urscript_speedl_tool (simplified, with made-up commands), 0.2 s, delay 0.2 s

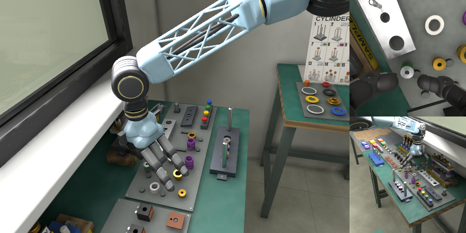R -121 516 476, -1 100 2, 76 2 -65, 25, tips 0 -25 158, 30 124 157, 0 23 161, -30 124 157. Camera 561, -4 60 80, 100 7 0

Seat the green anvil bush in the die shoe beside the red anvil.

speedl(in_tool([-0.002, -0.001, 0.033, 0.00, 0.00, 0.00]), a=5)
rq_move(213)
set_thumb([0.000, 0.000, 0.000])
set_index([0.000, 0.000, 0.000])
set_middle([0.000, 0.000, 0.000])
set_ring([0.000, 0.000, 0.000])
